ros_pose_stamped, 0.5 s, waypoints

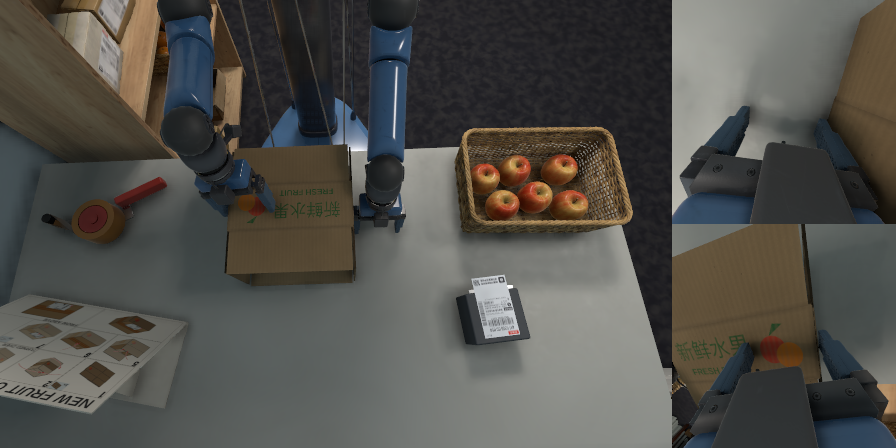R 531 -102 194, 21 17 -96, 0 -99 -17, 94. L 531 185 15, 21 -1 -98, 0 -100 1, 94. Base. Camera 791 99 879, -30 -2 -95, 3 100 -3
right_pose: {position: {x: 0.5311, y: -0.1015, z: 0.1936}, orientation: {x: -0.991, y: 0.011, z: -0.105, w: 0.085}}
right_gripper: {position: 0.0940}
left_pose: {position: {x: 0.5313, y: 0.1852, z: 0.0154}, orientation: {x: 0.995, y: 0.000, z: 0.104, w: 0.003}}
left_gripper: {position: 0.0938}
base: {forward: 0.0000, left: 0.0000, turn_left: 0.000}

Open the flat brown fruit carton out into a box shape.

right_pose: {position: {x: 0.5311, y: -0.0984, z: 0.1892}, orientation: {x: -0.991, y: 0.010, z: -0.104, w: 0.086}}
left_pose: {position: {x: 0.5157, y: 0.2017, z: 0.0280}, orientation: {x: 0.988, y: 0.012, z: 0.149, w: -0.023}}
left_gripper: {position: 0.0880}
base: {forward: 0.0000, left: -0.0001, turn_left: 0.000}
